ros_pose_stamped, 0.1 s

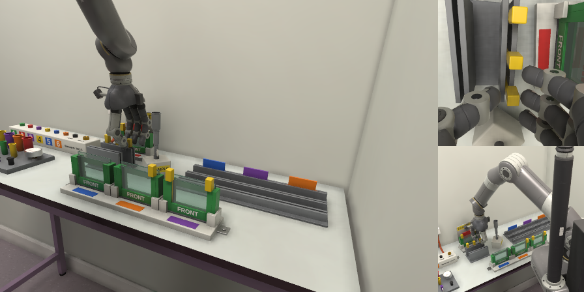R 560 362 90, 12 4 -99, 95 28 13, 23, tips 0 -24 176, 30 21 178, 0 22 178, -30 22 178. Camera 120 -325 328, 76 58 -30, 62 -78 7
pose: {position: {x: 0.5603, y: 0.3617, z: 0.0903}, orientation: {x: 0.596, y: 0.800, z: 0.051, w: 0.037}}
gripper: {position: 0.0226}
thumb: {thumb_x: 0.0000, thumb_y: -0.0242, thumb_z: 0.1758}
index: {index_x: 0.0303, index_y: 0.0210, index_z: 0.1779}
middle: {middle_x: 0.0000, middle_y: 0.0217, middle_z: 0.1778}
ring: {ring_x: -0.0303, ring_y: 0.0215, ring_z: 0.1780}

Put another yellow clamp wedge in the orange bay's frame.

pose: {position: {x: 0.5606, y: 0.3617, z: 0.0905}, orientation: {x: 0.596, y: 0.800, z: 0.051, w: 0.037}}
gripper: {position: 0.0177}
thumb: {thumb_x: 0.0000, thumb_y: -0.0202, thumb_z: 0.1758}
index: {index_x: 0.0303, index_y: 0.0170, index_z: 0.1778}
middle: {middle_x: 0.0000, middle_y: 0.0187, middle_z: 0.1778}
ring: {ring_x: -0.0303, ring_y: 0.0175, ring_z: 0.1780}
